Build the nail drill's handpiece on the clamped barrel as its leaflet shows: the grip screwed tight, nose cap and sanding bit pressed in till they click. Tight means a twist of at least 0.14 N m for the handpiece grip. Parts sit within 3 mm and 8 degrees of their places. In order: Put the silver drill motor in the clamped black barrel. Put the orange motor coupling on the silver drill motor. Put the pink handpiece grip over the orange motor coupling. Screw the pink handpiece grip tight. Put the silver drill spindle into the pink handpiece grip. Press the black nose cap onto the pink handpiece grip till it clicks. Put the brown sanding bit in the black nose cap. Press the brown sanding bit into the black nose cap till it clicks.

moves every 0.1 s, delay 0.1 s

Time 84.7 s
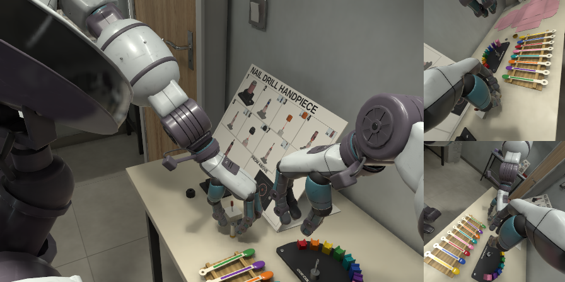C530 R539607371500600500444500583017t521539653i534577655m509577654e581567242 L515644409500600500404500528019t522462653i534422654m509422654e412523468

Lt500497500i500503500m500503500
Lt500496500i500504500m500504500
Li500504500m500505500
Lt500497500i500504500m500505500
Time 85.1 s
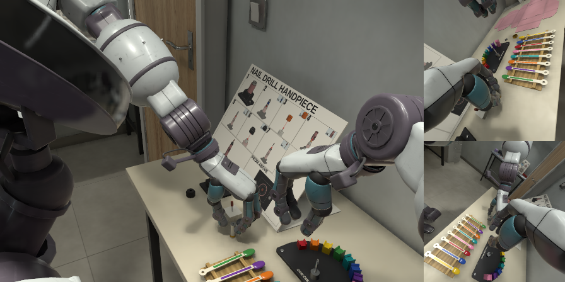C530 R539607371500600500444500583017t521539653i534577655m509577654e581567242 L515644409500600500404500528015t522460653i534424654m509425654e412523469

Lt500497500i500504500m500505500
Li500504500m500505500
Lt499497500i500505500m500505500
Lt499497500i500505500m500505500
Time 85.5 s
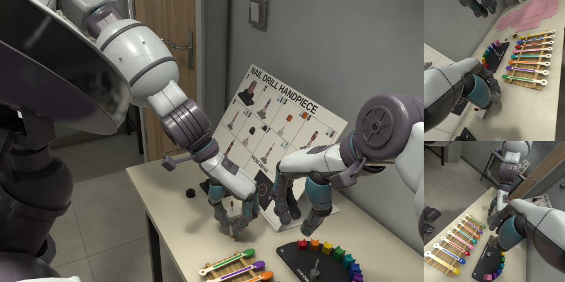C530 R539607371500600500444500583017t521539653i534577655m509577654e581567242 L515644409500600500404500528006t522457653i534429654m509430654e412523469

Lt500501500i500505500m501500500
Lt500498499i499500499m500501499
Lt501494498i499501499m500502498
Li499499499
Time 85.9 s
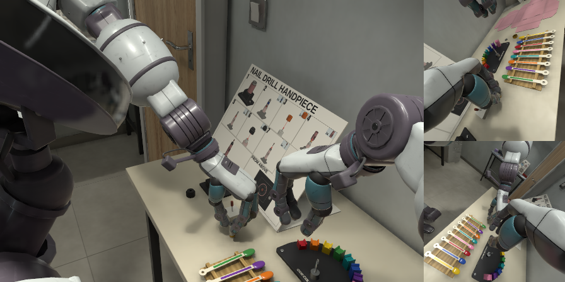C530 R539607371500600500444500583017t521539653i534577655m509577654e581567242 L515644409500600500404500528005t521457653i534433655m509432655e412523469

Lt500496499m500501499
L500495500500499500500i500502500
L500485500500498500500e492489494
L500472504500495500500e480488493
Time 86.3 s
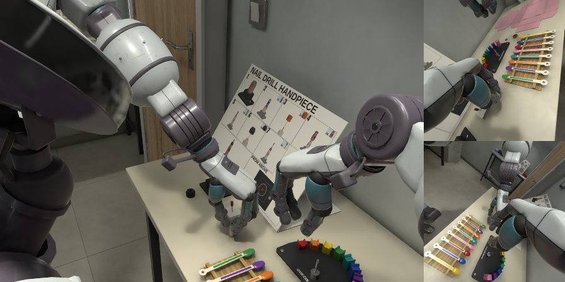C530 R539607371500600500444500583017t521539653i534577655m509577654e581567242 L515643409500600500404500527004t522455653i534430655m509432654e412522468

L498460510500492500500e469483489
L495456521500489500500e461481485
L492460533500487500500e455487486
L490466543500485501500m499502499e453498491
